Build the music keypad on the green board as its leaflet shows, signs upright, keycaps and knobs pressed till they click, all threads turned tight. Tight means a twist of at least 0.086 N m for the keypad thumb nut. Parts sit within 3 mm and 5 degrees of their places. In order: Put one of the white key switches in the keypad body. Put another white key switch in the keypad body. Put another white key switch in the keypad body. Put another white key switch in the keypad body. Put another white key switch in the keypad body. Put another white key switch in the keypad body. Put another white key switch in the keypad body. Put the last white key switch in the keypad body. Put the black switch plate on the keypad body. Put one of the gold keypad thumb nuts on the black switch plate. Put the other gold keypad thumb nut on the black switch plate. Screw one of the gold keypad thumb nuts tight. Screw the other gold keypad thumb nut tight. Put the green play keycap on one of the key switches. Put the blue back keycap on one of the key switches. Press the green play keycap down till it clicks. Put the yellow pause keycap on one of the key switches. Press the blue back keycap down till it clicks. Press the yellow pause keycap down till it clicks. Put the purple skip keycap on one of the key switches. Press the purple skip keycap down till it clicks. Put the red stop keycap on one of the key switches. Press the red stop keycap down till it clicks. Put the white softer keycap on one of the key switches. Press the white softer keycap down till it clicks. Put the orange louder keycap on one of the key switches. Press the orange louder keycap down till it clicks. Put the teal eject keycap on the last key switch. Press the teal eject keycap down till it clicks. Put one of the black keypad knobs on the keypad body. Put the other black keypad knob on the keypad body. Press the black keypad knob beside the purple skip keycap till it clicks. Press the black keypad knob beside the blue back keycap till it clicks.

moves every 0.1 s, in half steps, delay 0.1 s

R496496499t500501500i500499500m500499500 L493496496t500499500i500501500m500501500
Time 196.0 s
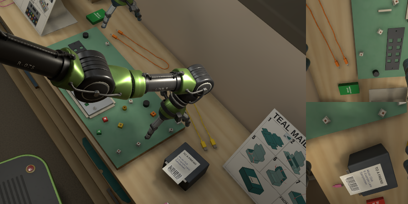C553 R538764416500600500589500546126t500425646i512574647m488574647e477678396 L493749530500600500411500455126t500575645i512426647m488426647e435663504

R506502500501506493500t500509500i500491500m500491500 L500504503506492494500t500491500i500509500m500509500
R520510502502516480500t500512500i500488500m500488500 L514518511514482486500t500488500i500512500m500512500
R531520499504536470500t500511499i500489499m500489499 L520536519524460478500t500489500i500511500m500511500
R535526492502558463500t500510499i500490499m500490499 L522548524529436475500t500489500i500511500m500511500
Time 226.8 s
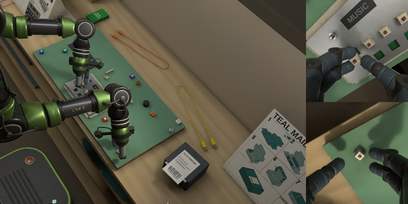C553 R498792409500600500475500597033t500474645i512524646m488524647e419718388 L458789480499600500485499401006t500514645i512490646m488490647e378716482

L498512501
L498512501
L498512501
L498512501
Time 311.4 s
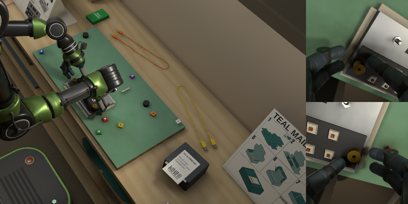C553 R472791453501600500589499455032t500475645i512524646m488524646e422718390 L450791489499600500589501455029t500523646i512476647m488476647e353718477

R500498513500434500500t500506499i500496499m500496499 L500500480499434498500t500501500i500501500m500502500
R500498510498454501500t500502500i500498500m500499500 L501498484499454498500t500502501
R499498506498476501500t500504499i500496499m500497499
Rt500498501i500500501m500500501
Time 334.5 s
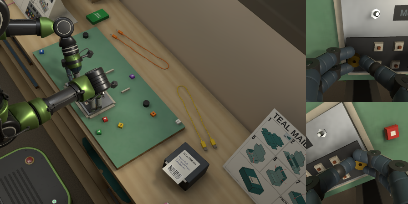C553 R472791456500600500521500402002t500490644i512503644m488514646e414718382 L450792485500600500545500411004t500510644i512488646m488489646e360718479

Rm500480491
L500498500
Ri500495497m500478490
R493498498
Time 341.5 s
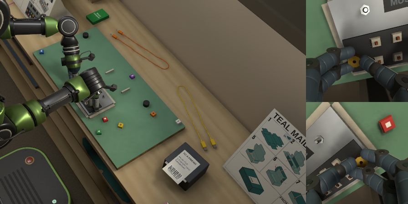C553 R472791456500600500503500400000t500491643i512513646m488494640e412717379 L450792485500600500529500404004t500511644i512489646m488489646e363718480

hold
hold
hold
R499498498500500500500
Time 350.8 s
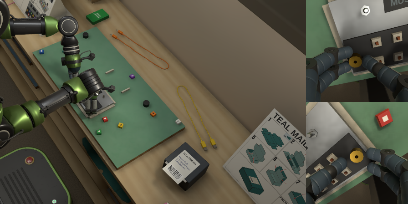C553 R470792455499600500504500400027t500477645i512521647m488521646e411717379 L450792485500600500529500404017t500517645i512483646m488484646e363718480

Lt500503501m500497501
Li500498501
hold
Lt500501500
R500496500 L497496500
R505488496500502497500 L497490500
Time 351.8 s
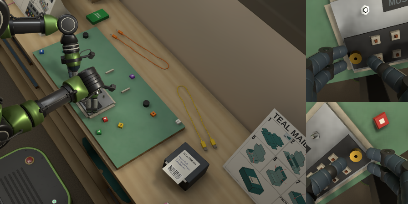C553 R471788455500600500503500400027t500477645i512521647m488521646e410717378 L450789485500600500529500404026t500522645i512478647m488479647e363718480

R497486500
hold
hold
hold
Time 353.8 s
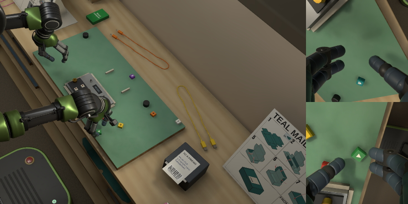C553 R479792431499600500439500421033t500475645i512524647m488524647e397714374 L430783506527596505405526516033t500525645i512475647m488475647e349718476

L467508540506596545500
L466508541502592539500
L464506539502596526500
L462502539502602513500
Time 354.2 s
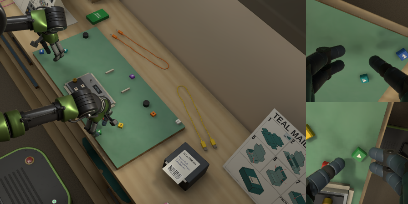C553 R479792431499600500439500421033t500475645i512524647m488524647e397714374 L424785513504600499426503567033t500525645i512475647m488475647e353718477

L459500538502606503500
L459500538502608499500
L459504538503608498500
L460510537503608498500
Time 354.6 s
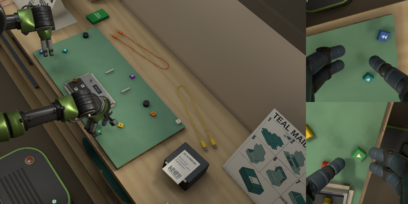C553 R479792431499600500439500421033t500475645i512524647m488524647e397714374 L417785520499600498486501599033t500525645i512475647m488475647e340717472

L462520536503606498500
L465530536500602497500
L471532532502586496500
L479528526502564496500
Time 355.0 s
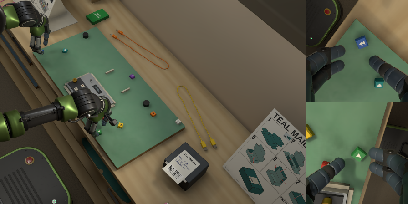C553 R479792431499600500439500421033t500475645i512524647m488524647e397714374 L411789526498600498539502592033t500525645i512475647m488475647e335715465

L486520515502538496500
hold
L497502502502506499500
hold
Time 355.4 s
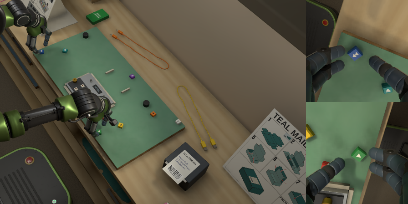C553 R479792431499600500439500421033t500475645i512524647m488524647e397714374 L409792528500600499559501581033t500525645i512475647m488475647e335714460

hold
R499510498t500503500i500497500m500497500
R499520498t500504500i500495500m500495500
R500524497t500504500i500495500
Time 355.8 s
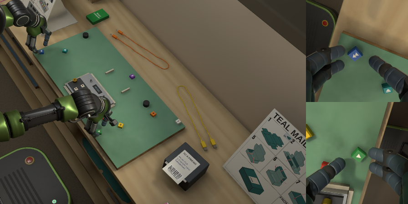C553 R479793431499600500439500421030t500476645i512523647m488523647e397714375 L409792528500600500559500581033t500525645i512475647m488475647e335714460

R500522497t500504500i500495500m500495500
R499514498t500504500i500495500m500495500
Rt500504500i500495500m500495500
Rt500504500i500495500m500495500
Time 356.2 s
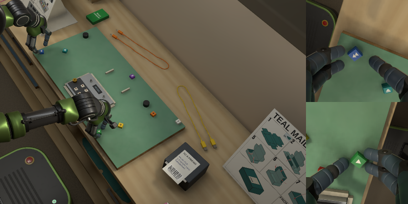C553 R479796431499600500439500421019t500481645i512517647m488517647e398714375 L409792528500600500559500581033t500525645i512475647m488475647e335714460

Rt500504500i500495500m500495500
Rt500504500i500495500m500495500
Rt500501500i500499500m500499500
Rt500503499i500497499m500498499
Rt500504498i500496498m500497498
R500494500t500506498i500495498m500495498
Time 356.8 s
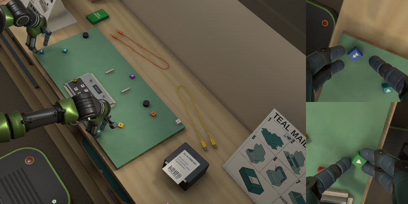C553 R479796431500600500439500421013t500484646i512513647m488514647e398714375 L409792528500600500559500581033t500525645i512475647m488475647e335714460

R500488500
R499474498
R499464498502498499500
R498464501502484499500
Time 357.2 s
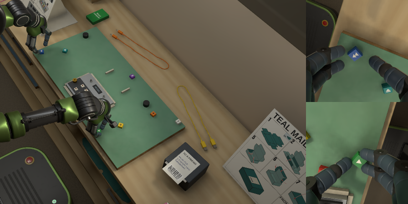C553 R479794431500600500439500421011t500485645i512513647m488513646e397714375 L409792528500600500559500581033t500525645i512475647m488475647e335714460

R496472505500464500500
R494474515500434500500
R489472528500406500500
R483474548500388500500
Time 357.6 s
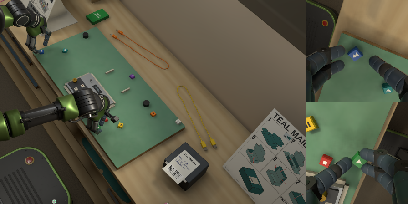C553 R478789432500600500454500411011t500485645i512513647m488513646e397714376 L409792528500600500559500581033t500525645i512475647m488475647e335714460

R478480561500380500500
R472488576501378502500
R465492586501378502500
R460496600501378502500
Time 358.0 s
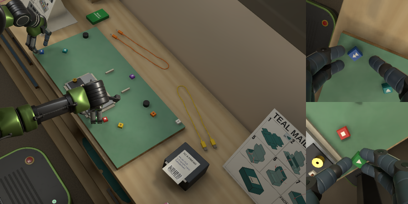C553 R474786443501600499528499404011t500485645i512513647m488513646e409717381 L409792528500600500559500581033t500525645i512475647m488475647e335714460

R455498611501378502500
R449500623500378503500
R447500627500382503500
R453508610500402503500
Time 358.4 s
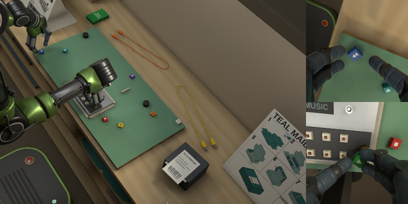C553 R467786462501600500584499446011t500485645i512513647m488513646e424718392 L409792528500600500559500581033t500525645i512475647m488475647e335714460

R463514585500426503500 L499500498
R477514550500458503500
R488508521501480502500
hold
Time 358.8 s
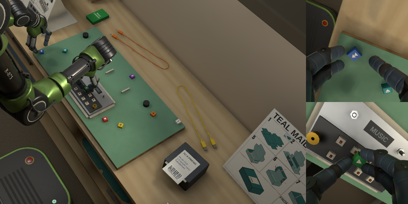C553 R462788476500600500599500484011t500485645i512513647m488513646e431717403 L409792529500600500559500581033t500525645i512475647m488475647e335714460

hold
hold
hold
hold
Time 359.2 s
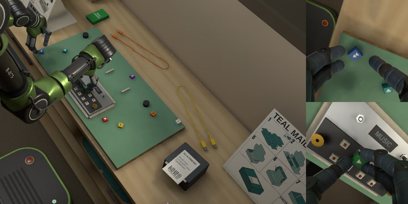C553 R461788476500600500599500486011t500485645i512513647m488513646e431717403 L409792528500600500559500581033t500525645i512475647m488475647e335714460

hold
R499500498500502500500
R499504498500504500500
R499506498
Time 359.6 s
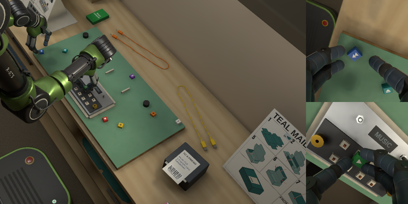C553 R462788476500600500599500485011t500485645i512513647m488513646e431717403 L409792528500600500559500581033t500525645i512475647m488475647e335714460

R499510498
R499510498
R499510498
hold
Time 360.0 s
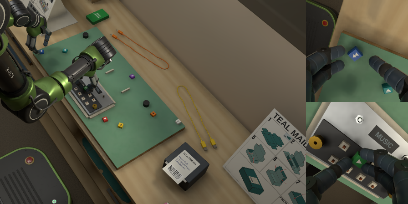C553 R461790476500600500599500484011t500485645i512513647m488513646e431717403 L409792528500600500559500581033t500525645i512475647m488475647e335714460

hold
hold
Rt500502499i500498499m500498499 L500510497t500495500i500506500m500506500
R499498498t500499500i500499500m500499500 L502518496
Rt500499500i500502500m500502500 L502524496t500495500i500506500m500506500
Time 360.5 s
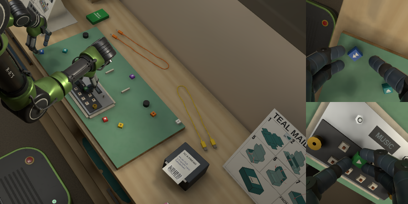C553 R461790476500600500599500484011t500485645i512513647m488513646e431717403 L409792528500600500559500581031t500524645i512477647m488476647e335714460

Rt500498500i500503500m500503500 L500520497t500495500i500506500m500506500
R499498498t500498500 L499514498t500495500i500506500m500506500
R499494498 L499506498t500495500i500506500m500506500
R499486498i500502500m500502500 Lt500495500i500506499m500506499
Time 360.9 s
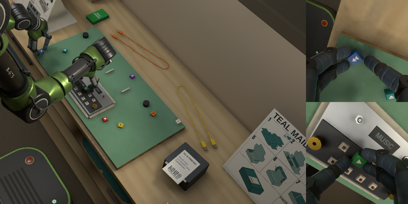C553 R461790476500600500599500484016t500482645i512515647m488515646e431717403 L409796528500600500559500581017t500518645i512484647m488484647e336715461

R500478497i500502500 Lt500499500i500502499m500502499
R503476498 Lt500496498i500503498m500503498
R509478496499500498500 Lt500495497i500504498m500504498
R519484496497500490500
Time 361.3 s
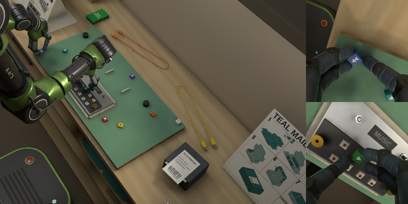C553 R462787476500600500599500484019t500481645i512517647m488517646e431717402 L409796528500600500559500581012t500516645i512487646m488486647e336715461

R530486493497500482500 L499498498i500504499m500504499
R530490493497500480500 L499492498t500496499
R525492494497500482500 L499486498
L499474498
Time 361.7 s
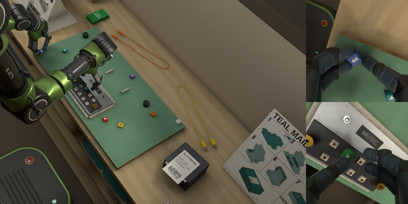C553 R467785475509600499598491484019t500481645i512517647m488517646e430717402 L409796528500600500559500581012t500516645i512487647m488487647e335715461

L499464498
L499470498
hold
hold
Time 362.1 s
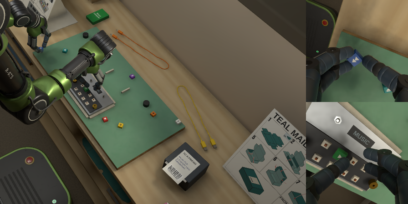C553 R468785475512599498598488484019t500481645i512517647m488517646e430717402 L409791528500600500559500581012t500516645i512487647m488487647e335714460

hold
hold
R499504498t500493500i500507500m500507500 L499500498500486500500
R499508498 L500500497500468500500
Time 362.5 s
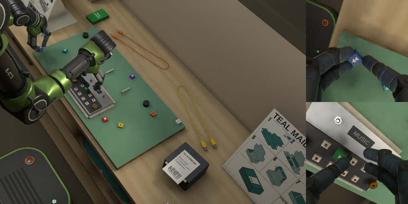C553 R468785475512599498598488484022t500480645i512519647m488518646e430717402 L409791528500600500557500582012t500516645i512487647m488487647e335714460

R499510498m500506500 L502500493500438500500
R499510498 L507498492500414500500
R499510498 L511498492502398499500
R499514498 L516496488503390500500
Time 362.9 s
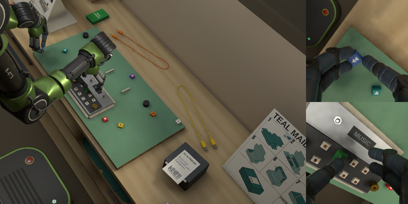C553 R468787475512599498598488484033t500474645i512524647m488524646e431717402 L410791527500600499518501598012t500516645i512487647m488487647e336715465

R499516498 L521498482503386500500
R500520497 L526498475501386502500
R500520497 L530498470500386500500
R502516496 L536498465498386501500
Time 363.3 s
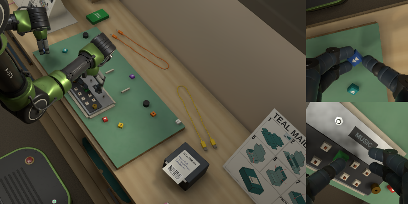C553 R468788475511599498598489484031t500477644i512524647m488524646e431717403 L414791523501600500453500588012t500516645i512487647m488487647e345718473

R503502498t500497502 L540498460499388498500
R503488498t500496503 L546498455498390494500
R503480498 L549494448498394477500
R500474497500502497500t500497502 L550488443497396462500
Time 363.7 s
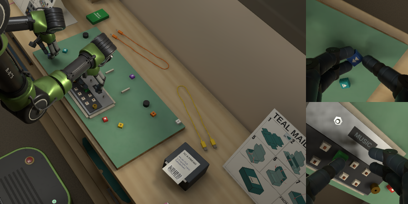C553 R468787475511599498598489484034t500473646i512524647m488524646e431717402 L422791517505600502409504542012t500516645i512487647m488487647e355719478

R508474484502510499500t500500499 L552482436494390455500
R520480467501522502500t500501499 L556478431489382456500
R546490441501542504500t500502499 L563474428479372466500
R571498417503560508500 L573470423470368480500
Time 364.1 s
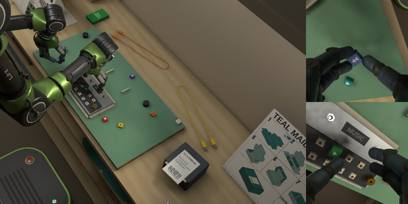C553 R472783470510599497596489473034t500474646i512524647m488524646e430718399 L432788506526596511407528477012t500516645i512487647m488487647e353718477

R587506400504574509500 L583476421464372502500
R593514393506580508500 L589486416460380520500
R594526392506582508500 L595496409464392532500
R590538393508580507500 L595502407468400534500
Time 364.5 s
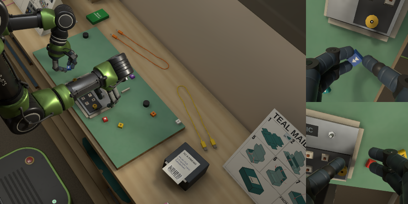C553 R485785455504600497579495438033t500474646i512524647m488524646e428718395 L444785495516598509440517422012t500516645i512487647m488487647e361718479

R575540409506566505500 L581508417478418524500
R553536430504550502500 L561516434487436512500
R529522458502530499500 L534514459492460503500
R513510480 L517508480
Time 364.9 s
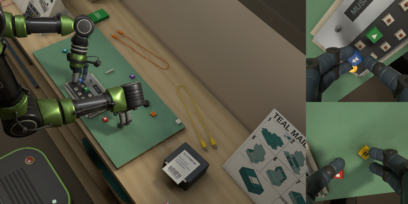C553 R497791441499600500551500414033t500474646i512524647m488524646e428718392 L456787482499600502480501402012t500516645i512487647m488487647e376716482

hold
hold
hold
hold
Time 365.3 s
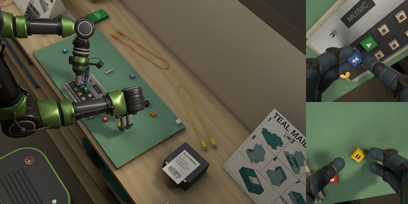C553 R498792439500600500547500412033t500474646i512524647m488524646e428718392 L458788480499600500485500401012t500516645i512487647m488487647e377716482

hold
L498502501
L497506502
L498508504
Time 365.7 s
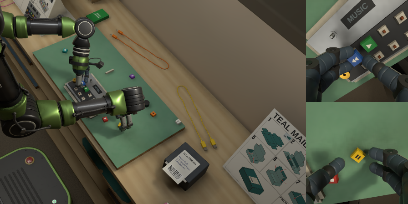C553 R498792439501600500547500412033t500474646i512524647m488524646e428718392 L458788480500600500485500401012t500516645i512487647m488487647e377716482

L498510501
L498510501502498499500
L499510498
L497508500
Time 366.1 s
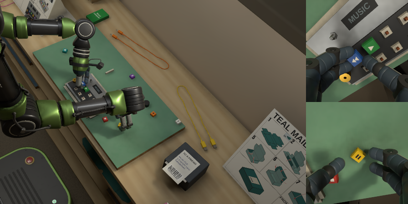C553 R498792439501600500548500412033t500474646i512524647m488524646e428718392 L458790480500600500486500401011t500516645i512487647m488487647e378716482

hold
L498498501
L500498500
hold
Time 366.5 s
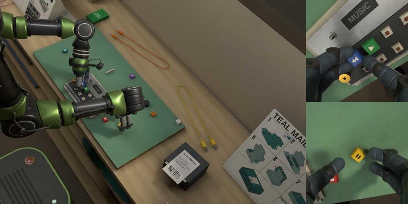C553 R498792439501600500548500412033t500474646i512524647m488524646e428718392 L458790480500600500486500401011t500516645i512487647m488487647e377716482

hold
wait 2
R497510500t500505500i500495500m500495500 Lt500497499i500502499m500502499
R496522501 Lt500499500i500501500m500501500
R496528501t500505500i500495500m500495500 L500498500t500501500i500499500m500499500
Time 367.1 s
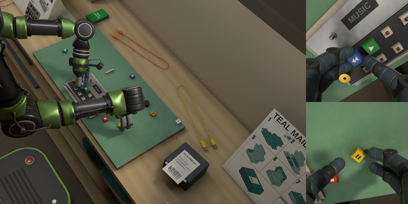C553 R498793439500600500548500412028t500477646i512522647m488522647e428718392 L458790480500600500486500401012t500516645i512487646m488487647e377716482

R497524500t500505500i500495500m500495500 Lt500503500i500497500m500498500
R499516498t500505500i500495500m500495500 L499496498m500498500
Rt500505500i500495500m500495500 L499494498
Rt500505500i500494500m500495500 L497488500
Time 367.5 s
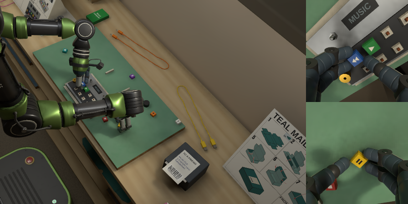C553 R498797440500600500548500412018t500482646i512517647m488517647e429718392 L458790481500600500486500401015t500518645i512485647m488485647e378716482

R499502498t500503500i500494500m500495500 L497480500
Rt500500499i500499500m500498500 L498478504t500499500i500498500m500498500
Rt500505498i500497498m500498499 L499480508
Rt500507497i500496498m500497498 L500484520509500498500
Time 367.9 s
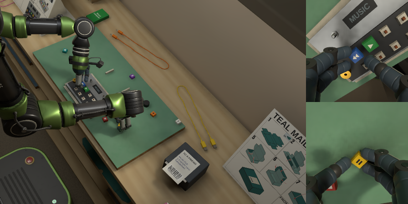C553 R498797440501600500548500412014t500483646i512514647m488513647e429718392 L458787481500600500486500401017t500519645i512484647m488484647e377716482

Rt500507498 L502486529518500497500
R497496500 L503490530520500497500t500501501
R497488500 L502492523516500498500
R497474500 L501494514510500497500
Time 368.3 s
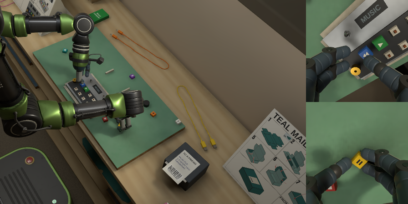C553 R498797440500600500547500412012t500484645i512514647m488514646e429718392 L459785485502600509486509401019t500518646i512483647m488483647e376716482

R499464498
R497470500
hold
R497494500
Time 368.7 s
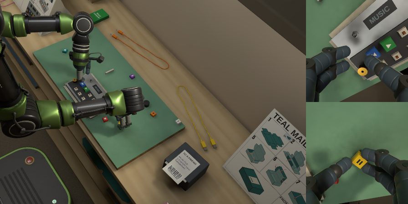C553 R498792439501600500547500412012t500485645i512514647m488514646e428718392 L459785487502599512486512402019t500519646i512483647m488483647e376716482

hold
hold
L500504500501500502500t500507500i500493500m500493500
L498508501
L498510501500500503500
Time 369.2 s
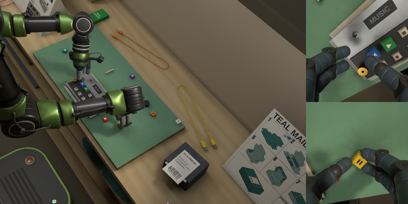C553 R498792439501600500548500412012t500485645i512514647m488514646e428718392 L459785487502599512486512402022t500520646i512481647m488481647e376716482

L497510500
L497512500
L497516500
L497518500
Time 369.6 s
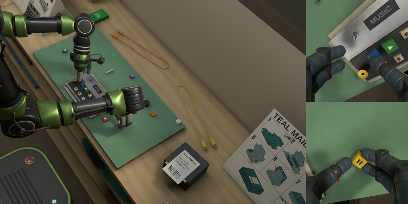C553 R498792439501600500548500412012t500485645i512514647m488514646e428718392 L459787487501599512486512402033t500526646i512476647m488476647e377716482

L497522500
Lt500501500
Lt500502501
L498504504t500504502
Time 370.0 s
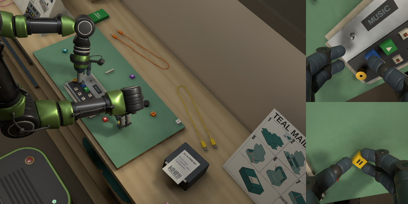C553 R498792439501600500547500412012t500485645i512514647m488514646e428718392 L459788486501599511486511402030t500523644i512476647m488476647e378716482

L498490504
L498480504t500504502
L497474502503502500500t500504501
L493470500502516499500t500501500
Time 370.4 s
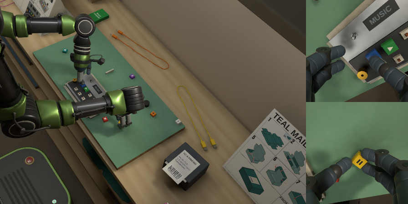C553 R498792440500600500548500412012t500485645i512514647m488514646e428718392 L459787487501599511486511402033t500526646i512476647m488476647e377716482

L491472502502534499500t500499500
L486480505499562496500
L484490509501584492500
L481494512508598481500
